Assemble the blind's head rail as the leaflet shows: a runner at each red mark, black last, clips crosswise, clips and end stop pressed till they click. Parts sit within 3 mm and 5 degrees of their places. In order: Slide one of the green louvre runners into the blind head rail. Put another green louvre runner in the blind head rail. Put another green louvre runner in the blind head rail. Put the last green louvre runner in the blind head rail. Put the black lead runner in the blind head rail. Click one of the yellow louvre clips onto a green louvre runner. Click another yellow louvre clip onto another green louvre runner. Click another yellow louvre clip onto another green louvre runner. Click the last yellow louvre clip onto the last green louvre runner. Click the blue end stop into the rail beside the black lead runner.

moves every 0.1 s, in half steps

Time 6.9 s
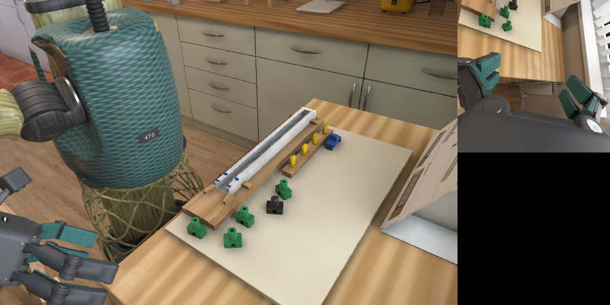C536 R452591318572567519555462426112e298554349

R501500502
B495500500
B482500500
B467500500
R497492508 B458500500
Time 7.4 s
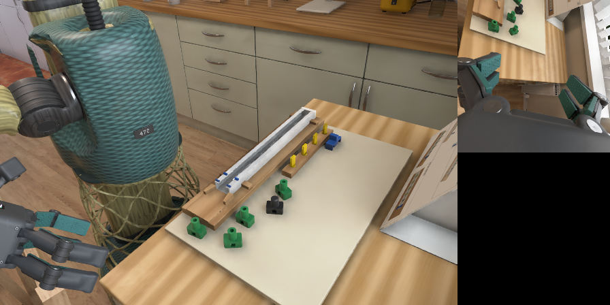C536 R446591326572567519555462426112e293554356

B458500500
B465500500
B479500500
hold
hold
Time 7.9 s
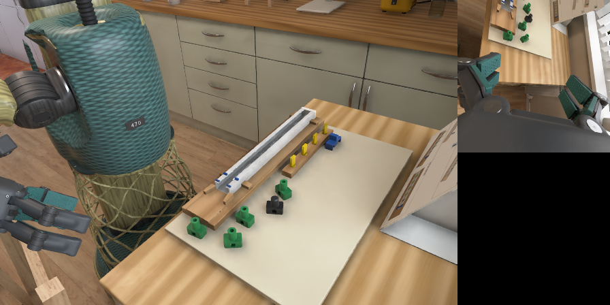C536 R439591336572567519555462426112e284554367

hold
hold
hold
hold
hold
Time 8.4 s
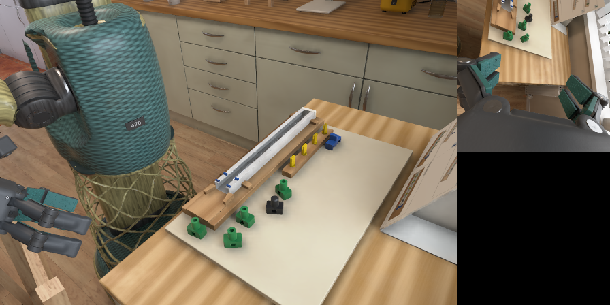C536 R438591336572567519555462425112e284554368

hold
hold
R505502506503504501460
R513506514503508501460
R523510525505514502460
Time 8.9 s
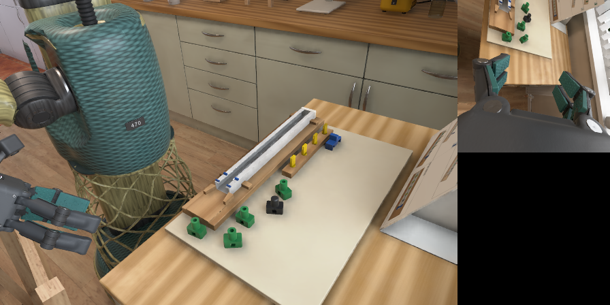C536 R440592338573567517551463423080e285553368

R532516534510522502460
R538520542512528503464
R542522546512530503500e531436514
R544524550512530503500e543422520
R544526550513532505500e558402528
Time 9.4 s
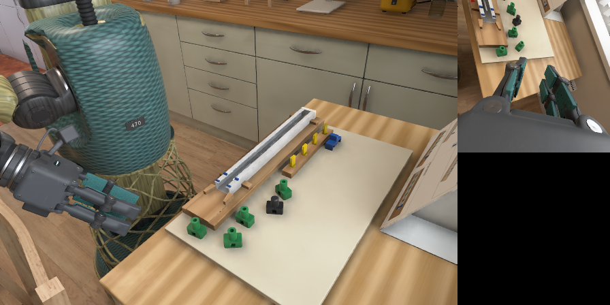C536 R451599350574568505529475408037e292537371

R543524548513532505500
R543522548512530503500e583386545
R539522544512528503500e591388552
R534520539512526503500e600390561
R534520539511526504500e610396567
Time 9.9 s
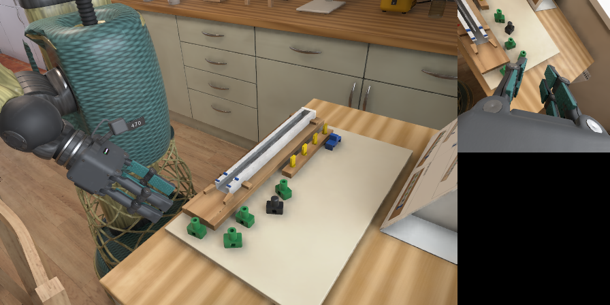C536 R462605361571570493503487401037e316506384

R533520537511526504500e617404573
R533522537511524504500
R535524536510526502500
R534530539510526502500
R530542535508522503500
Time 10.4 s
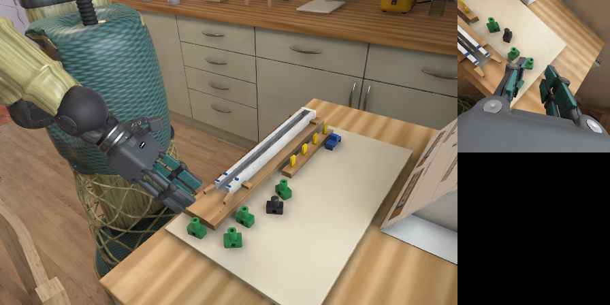C536 R472612372566573483479497402037e350484405

R524556526508518503500e601486527
R513552514505512502500
R504536505
R500516504
R499506503
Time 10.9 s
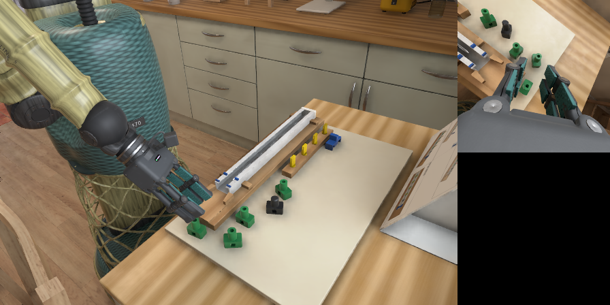C536 R474622375564575481471500404037e368483408

hold
hold
R499510503502500499500
R500520504e504512476
R500528504e509514472
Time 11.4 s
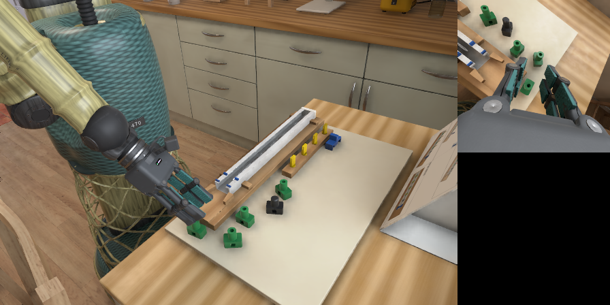C536 R474625375564574481472500404037e368484405

R499532503e513516472
R501530502e514516473
R500524500
hold
R498502501
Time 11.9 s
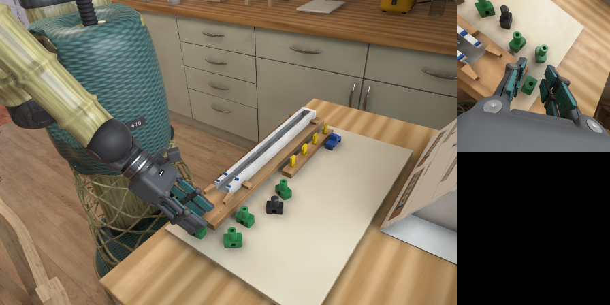C536 R474631375564574481472500404037e372488400

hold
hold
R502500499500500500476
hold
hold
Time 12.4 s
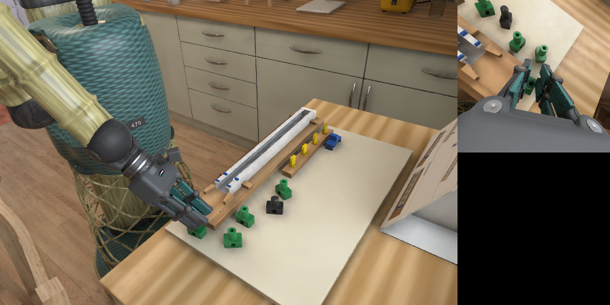C536 R474631375564574481472500404017e372488399

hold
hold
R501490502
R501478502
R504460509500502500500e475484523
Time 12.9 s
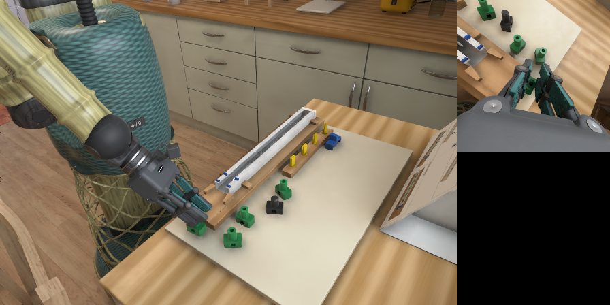C536 R474628376564574481471500404017e370487401

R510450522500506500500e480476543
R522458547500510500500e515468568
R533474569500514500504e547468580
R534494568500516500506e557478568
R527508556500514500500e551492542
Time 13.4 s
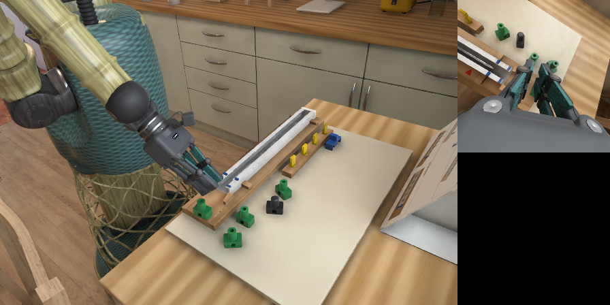C536 R481621390561574474460500408014e376479418

R513512532e529500510
Re508502494
R500502500
R500500500500500500523
R501490502
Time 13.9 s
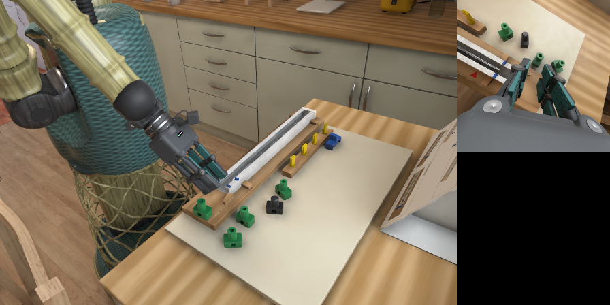C536 R482622393561575472458500409035e380479420

R501478502
R498464496
R497450493
R490456478
R479474461
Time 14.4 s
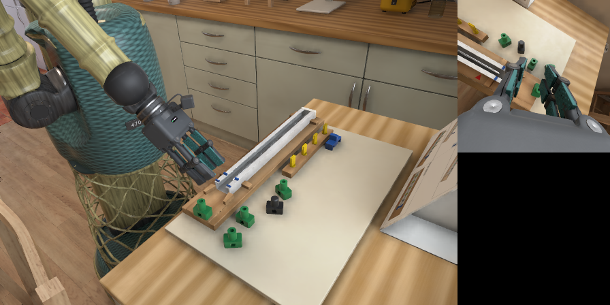C536 R480612389561574472458500409037e373475428

R479490457
R485496467
R492498484
hold
hold
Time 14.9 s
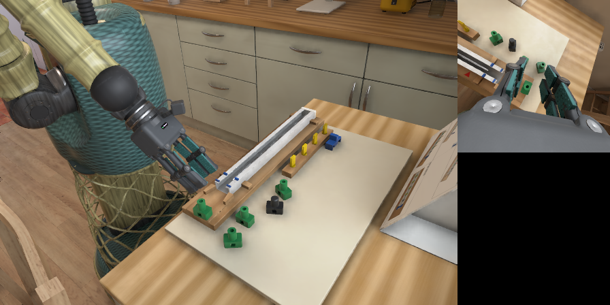C536 R477611383561575473458500409037e368476424

hold
R499508503500498500500
R500518500500494500500
R500528500500490500500
R500534500500486500500
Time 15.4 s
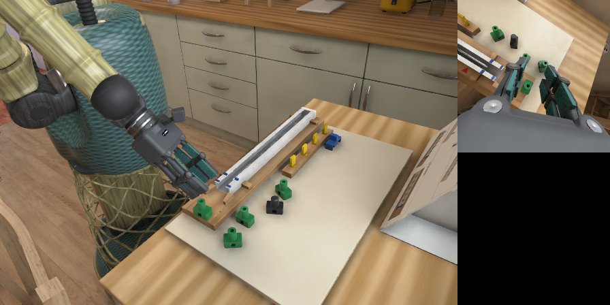C536 R477616383562575476464500407037e367478418

R501530502500488500500
R501522502503492501500
R501512502
R500502500500498500500
hold
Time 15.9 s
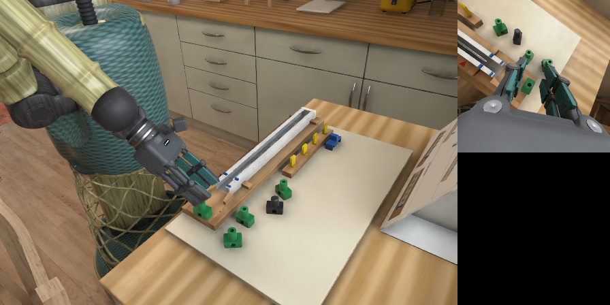C536 R477620383563575480469501405037e366482408

hold
R501506502
R501514502
R500520500
R500522500
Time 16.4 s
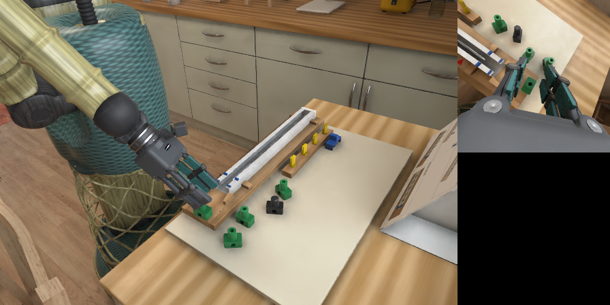C536 R477623383563575480469501405037e367484405

R500518500e515508489
R500514500e512506492
R501508502
hold
hold
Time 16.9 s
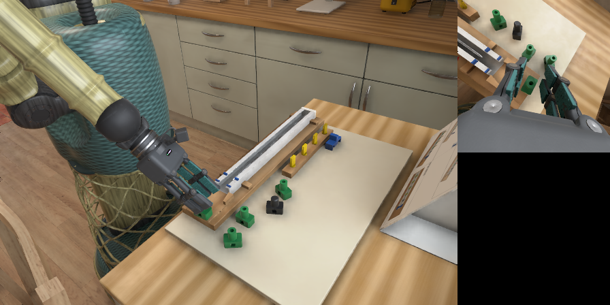C536 R477626383563575480469501405037e370485403

hold
R500500500500500500477
hold
hold
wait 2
R500498500500500500495
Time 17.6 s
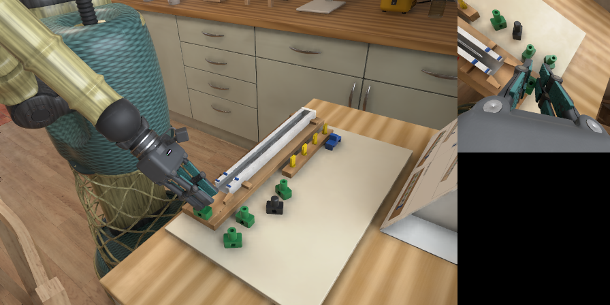C536 R477626383563575480469501405017e369485403

R501494502
R502488504
R507484514500504500500
R516484530500510500500
R522490542498514501500
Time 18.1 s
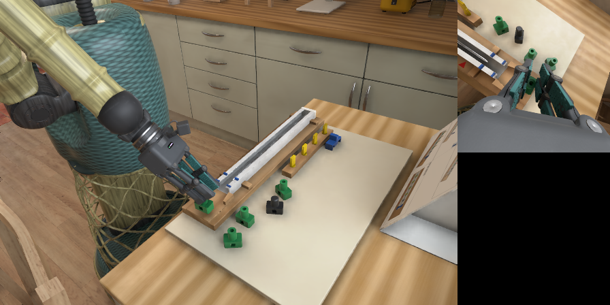C536 R479623387563575478466501406017e372482410

R524498546498514501500
R518508533500510500500
R510514515
R502512504
R501506502
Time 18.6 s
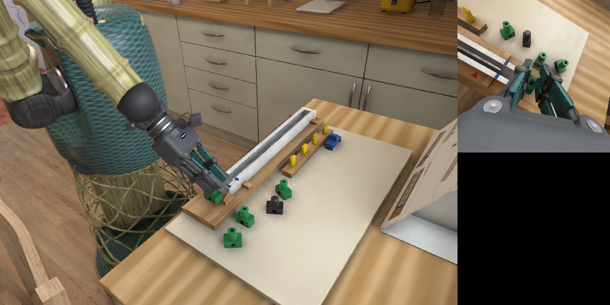C536 R483624394560575473458501409017e382480418

hold
hold
hold
R502502504
R506506508500502500500
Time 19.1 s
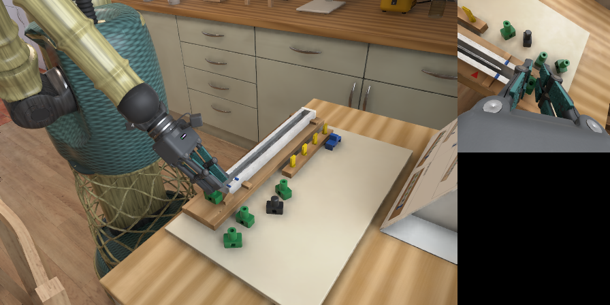C536 R483625394561575473459501409017e383481418

R510506513
R513504514
R511500515e506504495
R512500516
R513502514
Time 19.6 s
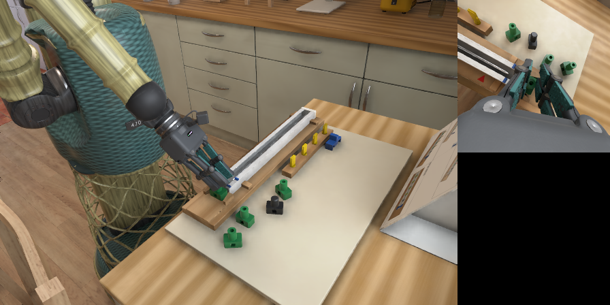C536 R486626398560575473458501409017e386481419

R510500513
R506500508
hold
hold
R507500510500500500490
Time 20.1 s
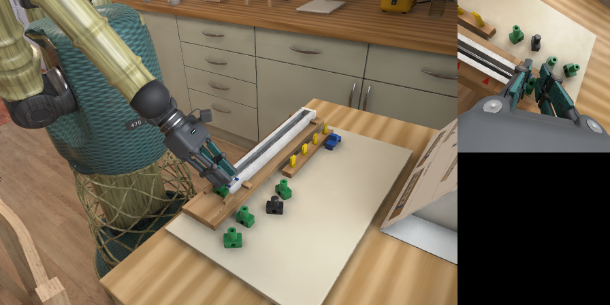C536 R488626400560575473458501409017e388481420

R517500521
R524500528
R526500532e522502514
R527500534e520504506
R530500535e525502515
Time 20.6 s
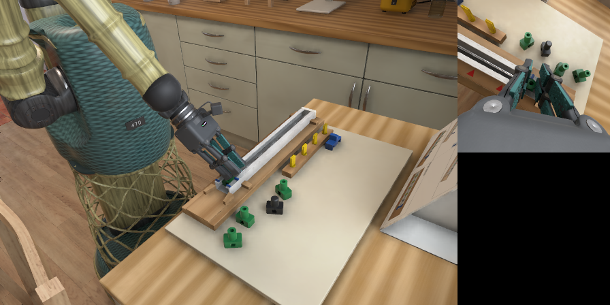C536 R494626407560575472458501409017e394481425

R539500545e537500536
R546500555e540502538
R548500559e540504534
R551500560e538508524
R551500560e535510512
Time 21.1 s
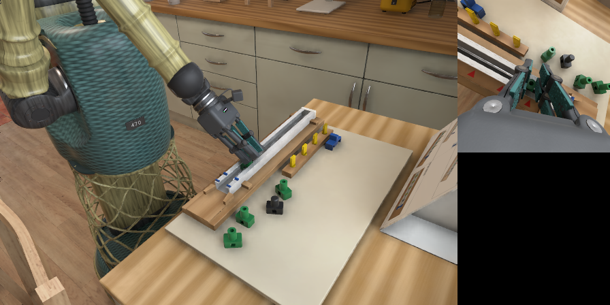C536 R506626422560575472457500410017e405482435

R552498562e534514502
R551500560e533516491
R551500560e535520481
R552498562e536524469
R551500560e539530461
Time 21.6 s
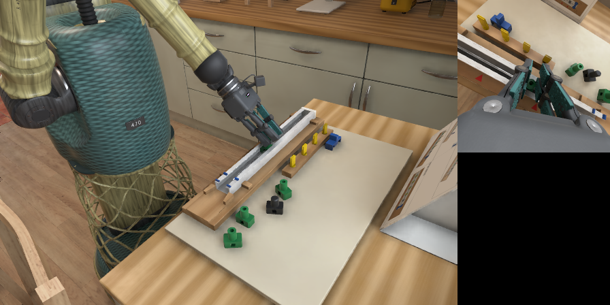C536 R520626439560575472458500409017e415487434

R551500560e541536452
R551500560e546542447
R550498558e546540462
R551498560
R552500562e545526516
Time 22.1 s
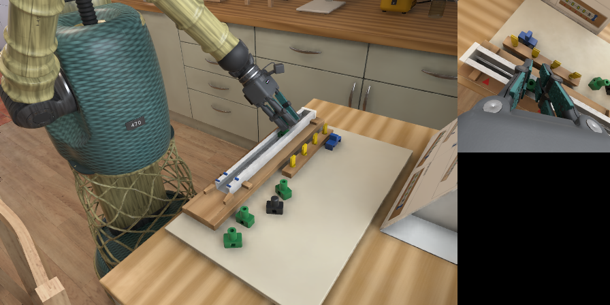C536 R534626455560575472458501409017e428496427

R549500561e548540490
R544500550e547548469
R535500541e541546469
R526498532e531536476
R517500523e521526483
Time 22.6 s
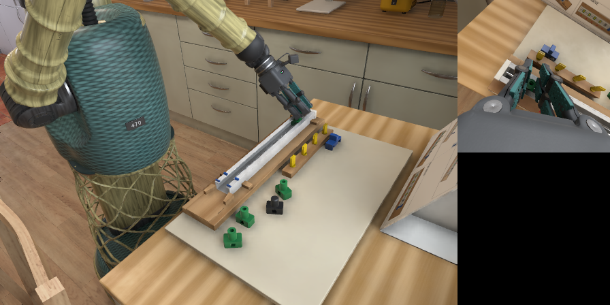C536 R545626468560575472458500409017e440507422

R509500509e511512490
R502500504
hold
hold
R500500500
R501500502
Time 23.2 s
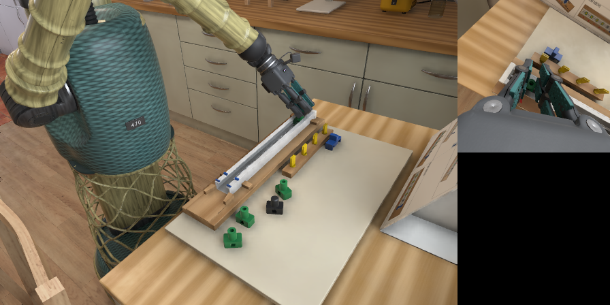C536 R546626470560575473458501409017e441509421

hold
hold
hold
R500498500500500500520
hold
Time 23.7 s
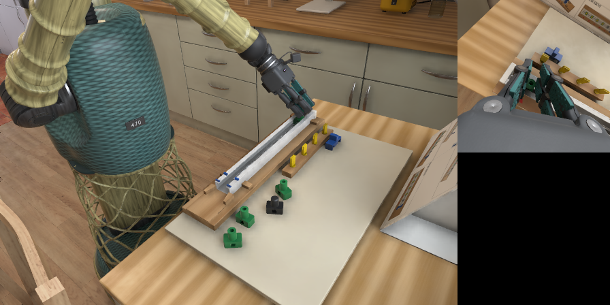C536 R547625470560575473458501409025e441509421

hold
hold
R500494500
R499484498
R495472485
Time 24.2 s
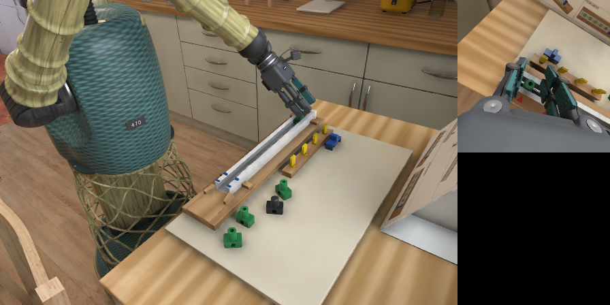C536 R546623469560575473458501409037e440508421

R488466461500498500500
R478472435500496500500
R471490416500496500500
R471502407499496498500
R471506405499494498500
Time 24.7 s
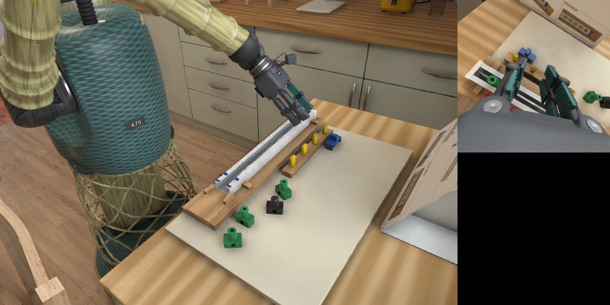C536 R540619449562574475462501408037e428506406

R468504405500494500500e440502434
R467504403500496500500e439504438
R471504405500496500500e440508440
R471506405500496500500e439510441
R468506405500494500500
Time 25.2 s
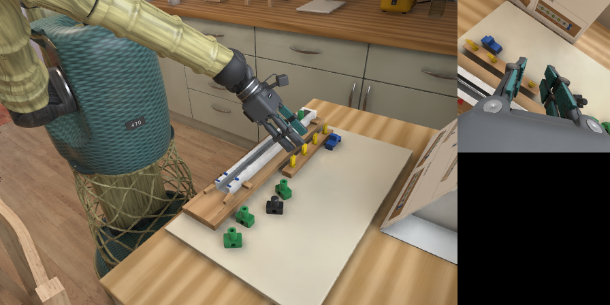C536 R531621422564574478466501406037e411508388

R468504405497494499500
R472506409497496499500
R475510419500496500500
R481514442500498500500
R491520471
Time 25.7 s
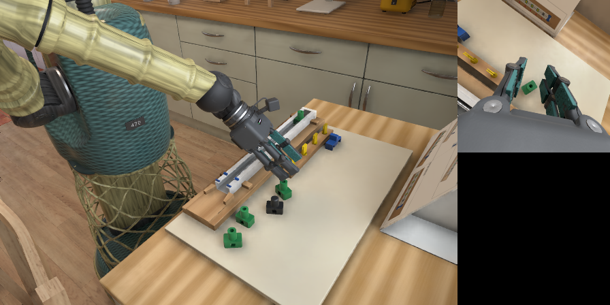C536 R524624401565573480470501405037e395513375

R498520492
hold
hold
hold
hold
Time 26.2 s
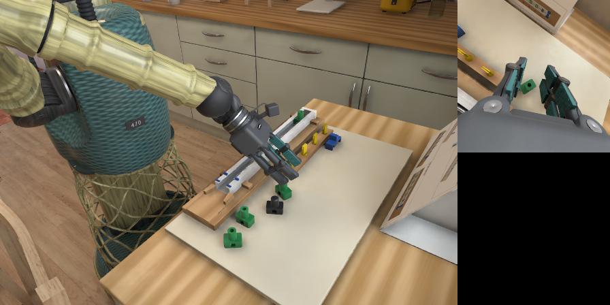C536 R524626401565573480470501405037e396514373

R500512500
R500522500
R501526502
R501524502
R498514501
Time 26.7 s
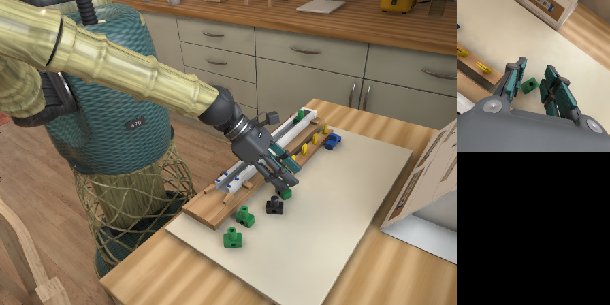C536 R524631401565573480470501405037e398518371

hold
R500500500
hold
R500500500500500500476
hold
hold
